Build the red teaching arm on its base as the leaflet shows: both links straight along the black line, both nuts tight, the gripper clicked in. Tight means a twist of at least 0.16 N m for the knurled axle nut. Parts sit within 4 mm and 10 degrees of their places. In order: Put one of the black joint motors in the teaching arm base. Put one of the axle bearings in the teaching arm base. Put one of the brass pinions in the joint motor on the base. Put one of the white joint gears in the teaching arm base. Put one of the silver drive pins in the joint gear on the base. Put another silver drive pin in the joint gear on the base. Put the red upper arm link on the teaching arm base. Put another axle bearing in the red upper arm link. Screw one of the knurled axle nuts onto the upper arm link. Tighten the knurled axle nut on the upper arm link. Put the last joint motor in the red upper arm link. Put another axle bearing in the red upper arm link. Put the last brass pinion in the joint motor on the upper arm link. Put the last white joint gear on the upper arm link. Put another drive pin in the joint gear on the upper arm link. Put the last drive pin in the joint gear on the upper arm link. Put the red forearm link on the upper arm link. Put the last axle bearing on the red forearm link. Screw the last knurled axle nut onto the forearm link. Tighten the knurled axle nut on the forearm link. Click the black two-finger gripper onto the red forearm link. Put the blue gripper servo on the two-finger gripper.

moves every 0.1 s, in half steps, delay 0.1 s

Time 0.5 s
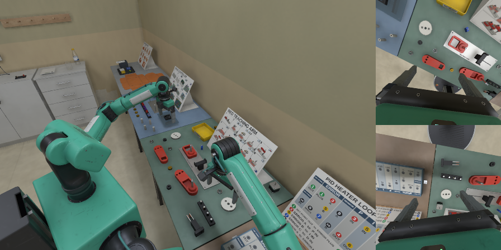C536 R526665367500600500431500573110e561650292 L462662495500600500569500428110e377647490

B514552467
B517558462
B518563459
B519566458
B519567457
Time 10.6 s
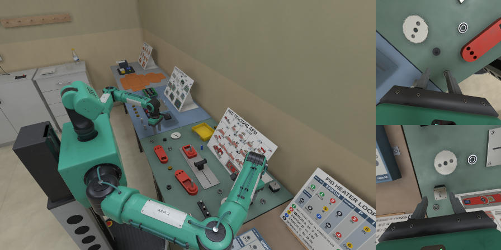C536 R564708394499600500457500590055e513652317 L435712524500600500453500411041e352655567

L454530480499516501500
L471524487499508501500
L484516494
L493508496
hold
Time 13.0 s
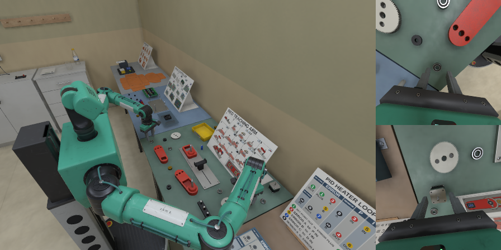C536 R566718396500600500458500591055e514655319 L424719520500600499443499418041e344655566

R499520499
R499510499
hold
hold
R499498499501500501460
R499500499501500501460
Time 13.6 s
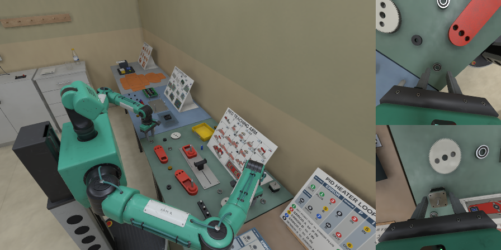C536 R566722396501600500458500591055e514657320 L424719520500600499443499418041e344655566

R499500499500500500460
R499500499499500499490
R499500499500500500490
R499500499500500500490
hold
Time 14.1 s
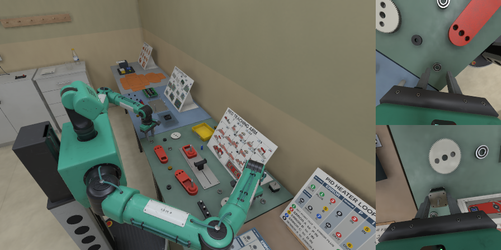C536 R566722396500600501458499591042e514657320 L424719520500600499443499418041e344655566

hold
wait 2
R494484503500490500500 L501512501
R490468508500480500500 L503524503501500499500
R481448524501474499500 L500530503
R471436538500472500500e508472518 L497530503
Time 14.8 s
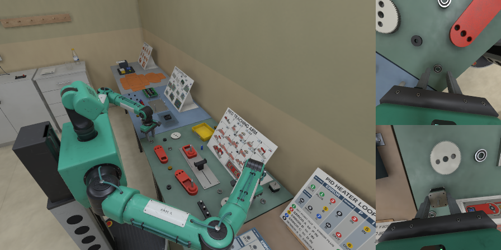C536 R565719397500600501452499588042e514656320 L425722520500600500443500418041e344656566

R458428556500472500500e513466530 L497524500
R450426568500472500500 L497518500500500500460
R446428572500472500500 L499510499
R443430575500472500500
R440436575500472500500
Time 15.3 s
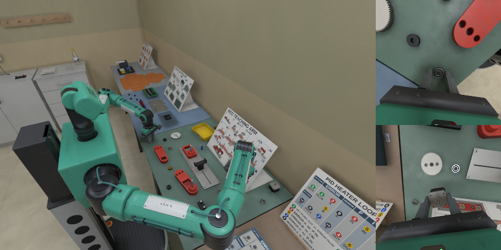C536 R554702411500600501432500573042e516649326 L425728520500600500443500418027e345657566

R439440577500472500500e513470557
R440444578500472503500
R439446580501472501500
R436450583500472500500
R435454584500472500500
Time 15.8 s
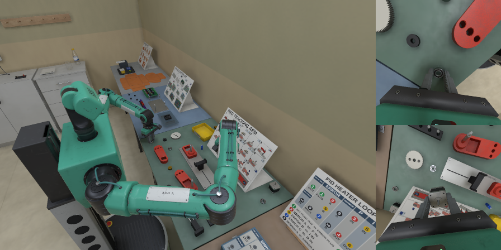C536 R539688432499600501415499553042e519642341 L425728520500600500443500418027e345658566

R435460584500472500500e503474583
R434464586500472500500e499474585
R434470586500472500500e496482588
R432476587501472501500e492486590
R432486587501472501500
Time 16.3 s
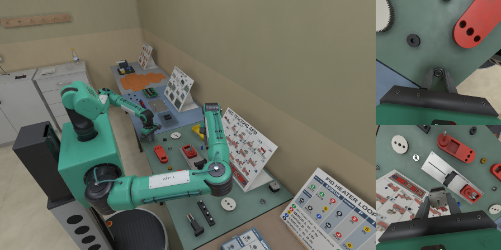C536 R521678454500600500405500530042e519636363 L425728520500600500443500418027e345657566

R431494589500472500500
R431508586500472500500
R432522584501472499500
R437540578501472499500e476518583
R443556572501472501500e476528578
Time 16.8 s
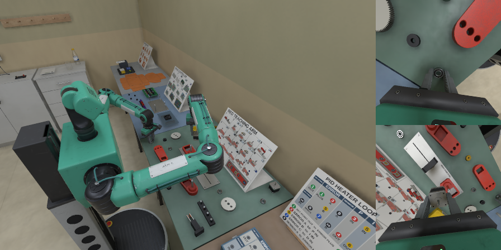C536 R504679477500600499400500505042e515636386 L425728521500600500443500418027e345658566

R452574559501472501500e479540562
R461588546500472500500e480548555
R472590531500472500500e485548538
R483584519500472500500
R492570509503472500500
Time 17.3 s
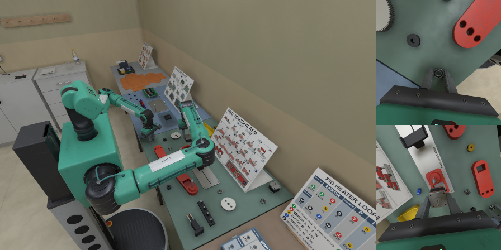C536 R492699492499600499402499480042e509646402 L425728521500600500443500418027e345658566

R494556500503474500500
R497536497500478500500
R499522499500484500500
R499508499500492500500
L499498499
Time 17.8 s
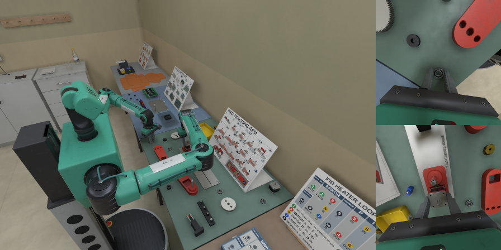C536 R491713494500600500408500460042e508654403 L425728520500600500443500418027e345658566

hold
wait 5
R498496496
hold
R500496497
hold
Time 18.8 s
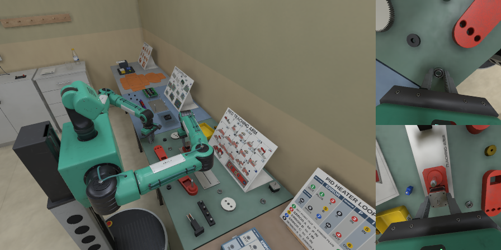C536 R491714494500600499409500459042e509654403 L425728521500600500443500418027e345658566

hold
hold
R499500499501498499500
R499502499
R497504497
R498504496
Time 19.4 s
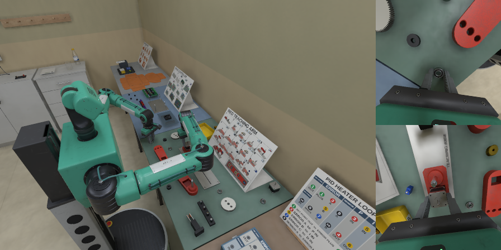C536 R491714494500600500409500458042e509654403 L425728521500600500443500418027e345658566

R500504497
R500506497
R499508499
R500508497
R500508497
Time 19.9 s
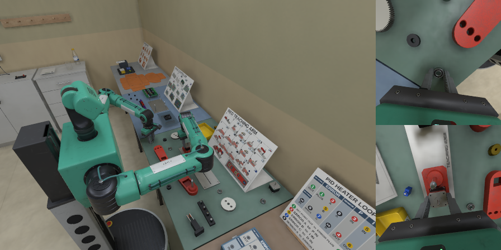C536 R491717494500600500409500458042e508656403 L425728521500600500443500418027e345658566

R500508497
R499508499
R499508499
R500506497
R500502497
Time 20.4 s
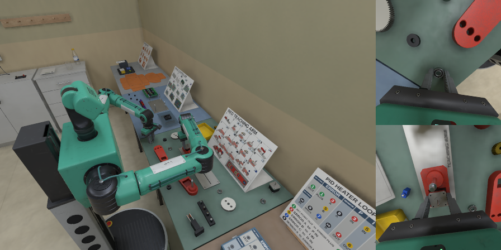C536 R491720494500600500409500458042e508657403 L425728521500600500443500418027e345658566

hold
hold
R500496497
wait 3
R499498499500500500515
R499498499500500500509
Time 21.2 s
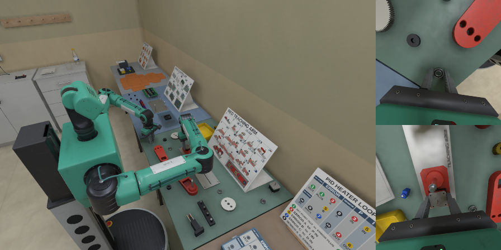C536 R491720494500600500409500458042e508658403 L425728521500600500443500418027e345658566

hold
hold
R500494497 L500492497500502500500
R500480497 L504478496500504500500
R500460494500498500500 L515464489500506500500
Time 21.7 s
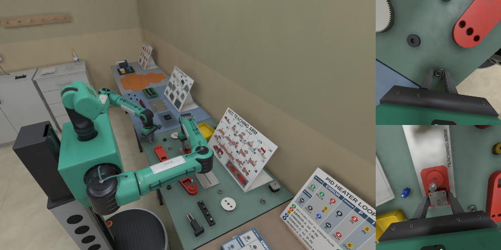C536 R491719494500600500409500458051e508657403 L425727521500600500442500419027e345658566

R499438489500494500500 L536456476500508500500
R502424477500492500472 L559454464501508499500
R508416459500490500500 L576452455500506500500
R514418437500490500500e524454444 L587452449500506500500
R516426420500490500500e527458428 L593454444500508500500e632504497
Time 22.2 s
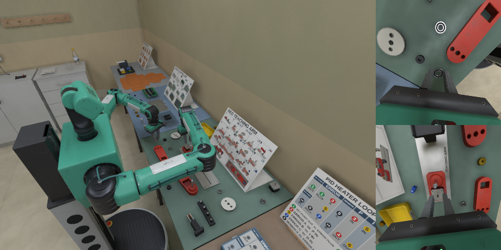C536 R492702488500600500412500453023e511650399 L438716513500600499437500422027e360659568

R515440409500490500500e527470419 L595456443500508500500
R517454400499490501500e527484411 L593458444501508499500
R519468396499490501500e523488403 L592462446501506499500
R520478394499490501500 L593462444500506500500
R520488391500490500500 L595468443500508500500
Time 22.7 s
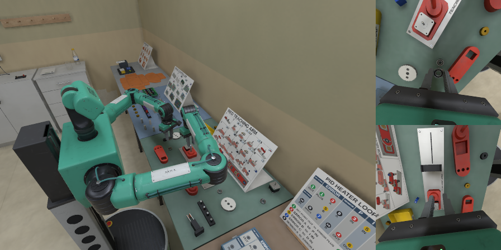C536 R497689464500600501417501445023e518642377 L463705500500600500432500427027e393659565

R520494391500490500500 L596468444500508497500
R520500391499488501500 L593472444500508497500
R520506391499488501500 L587478449500506497500
R520512391499490501500e490508391 L576486455500506500500
R519516393500490500500 L558498466500508500500e557490460
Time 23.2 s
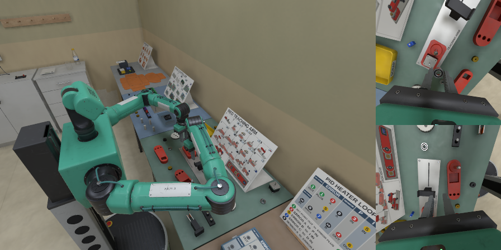C536 R503689436501600501422501437023e520644349 L487699486500600500427500431027e420657553

R517520397500490500500 L541506475501508499500e537496471
R517524397499490501500 L522510488500506497500
R517528397499490501500 L508510494499506499500
R516536399499490501500 L500510500
R518538403500490500500
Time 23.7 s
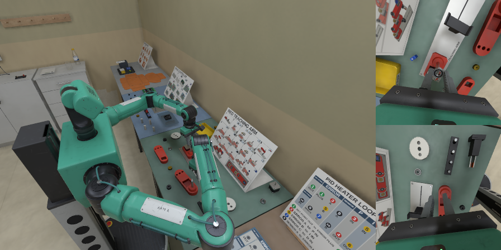C536 R509696409500600501428501430023e514647320 L495701482500600499423500436027e429657547

R519542404500490500500
R516546407499490499500 L497498500
R514548416499490499500
R512546430500490500500
R507542447500490500500
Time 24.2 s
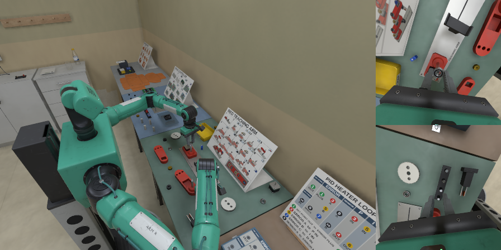C536 R514708386500600501435501424023e501652296 L495701482500600499423500436027e429657547

R505534464500490500500
R502524480500490500500
R500516492500490500500
R499506499
hold
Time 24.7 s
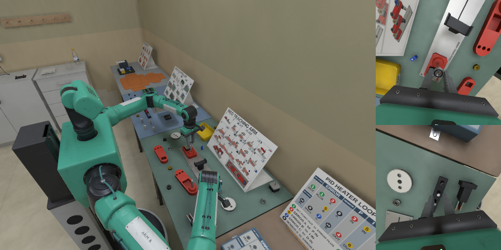C536 R515716379500600502442502418023e494654288 L495701482500600499423500436027e429657547

hold
hold
hold
R497498503
R496498504
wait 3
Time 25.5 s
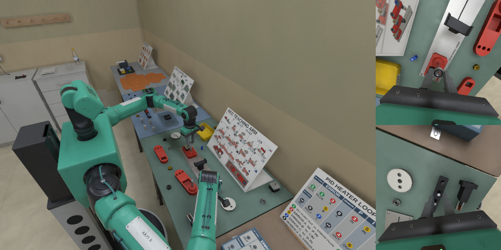C536 R515716379500600502442502418023e495655288 L495701482500600499423500436027e429657547

L496498502
L496498504
hold
L497502503
L496506502
L497508500
L499508501
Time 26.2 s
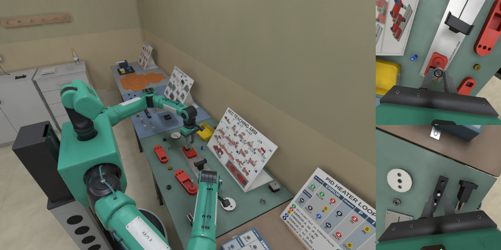C536 R515716379500600502442502418023e495655288 L495702482500600499423500436027e429658547

L499510501
L496510502
L497510500
L497508500
L497506500
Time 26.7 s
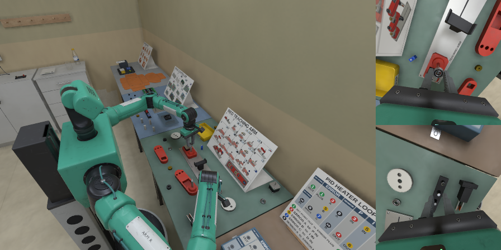C536 R515716379500600502442502418023e495655288 L495704482500600500423500436027e428659547

L497504500
L499504501
L497506500
hold
hold
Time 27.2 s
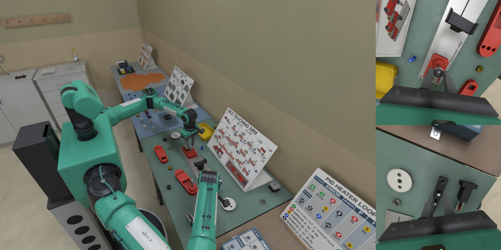C536 R515716379500600502442502418023e495655288 L495706482500600499423500436027e428660547

hold
L497512500
L496526502
L496536502
L496538502
L496534502
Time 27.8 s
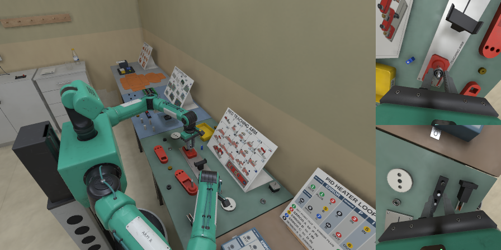C536 R515716379500600502442502418023e495655288 L495711482501600499423500436027e428662547

L496528502
L496520502
L496512502500498500515
L496504502500500500509
L497500500500500500500
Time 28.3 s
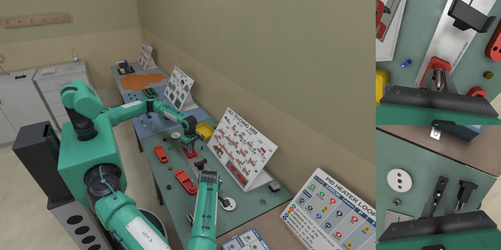C536 R515716379500600502442502418023e495655288 L495718482500600499423500436032e427666547

hold
L499496501
L499482501500496500500
L500464500500494500500
L503442497500492500500
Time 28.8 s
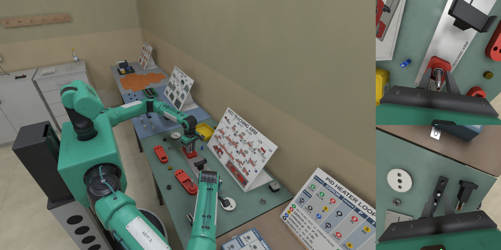C536 R515716379500600502442502418023e495655288 L495717482500600499424500435036e427666547

L503426494500492500500e517458493
L492418479500492500500
L471422460500492500500
L446446446500492500500
L428474440500492500500
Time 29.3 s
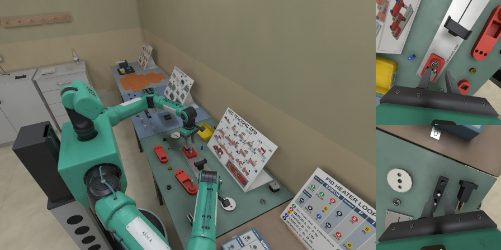C536 R515716379500600502442502418023e495655288 L494699478500600500429500430036e431657546

L416500441500492500500
L412518442499492501500
L415538448499492501500
L422552452499492501500e504528493
L436564461499492501500
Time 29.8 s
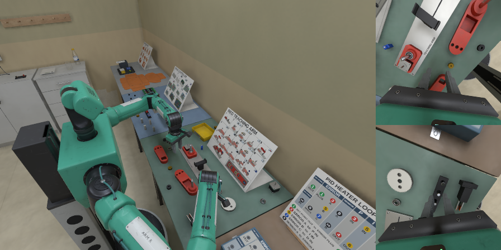C536 R515716379500600502442502418023e495655288 L474700463501600500434500425036e432659545

L450570471499492501500
L468566485500492500500
L483554492500492500500
L491538498500492500500
L494524500500494500500
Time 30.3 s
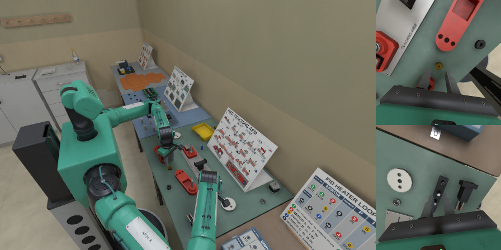C536 R515716379500600502442502418023e495655288 L463716456500600500440500420036e432668543

L497510500500496500500
hold
hold
hold
L497510503
L497522503
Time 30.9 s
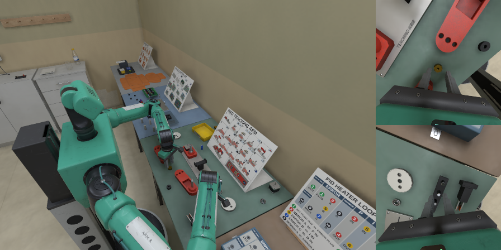C536 R515716379500600502442502418023e495655288 L463720456500600500443500418036e431670543

L499530501
L499530501
L497524500
L497516500
L497508500
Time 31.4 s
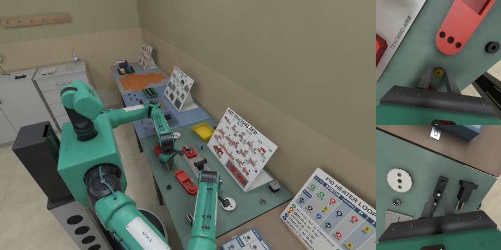C536 R515716379500600502442502418023e495655288 L463726456500600500443500418036e430674543

hold
hold
L497498500500500500464
hold
hold
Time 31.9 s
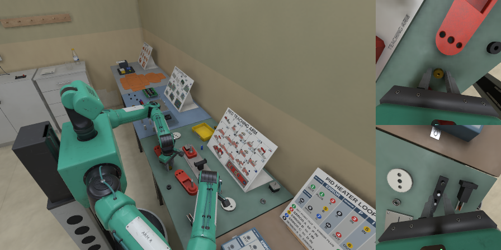C536 R515716379500600502442502418023e495655288 L463728456500600500443500418024e430675543

hold
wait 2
L500484503500496500500
L505466510500492500500
L517454526500492500500
L529450542500492500500
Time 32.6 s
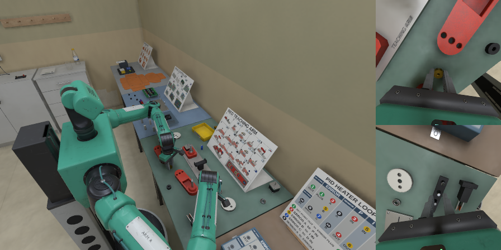C536 R515716379500600502442502418023e495655288 L464725457500600500445500416022e430673543

L538452553500490500500
L543456560500490500500
L543462563500490500500
L544466564500492500500
L546468566501492499500e481472518
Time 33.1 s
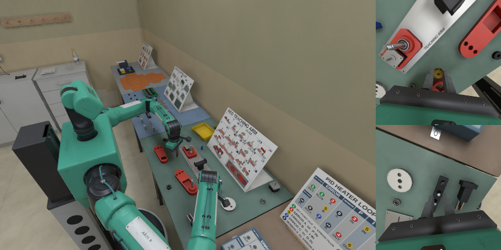C536 R515716379500600502442502418023e495655288 L473713470499600500452499412022e425666549

L546472566501490499500e484474515
L547476567501490499500e485480514
L546484566500492500500
L540494555500492500500
L531506544500490500500
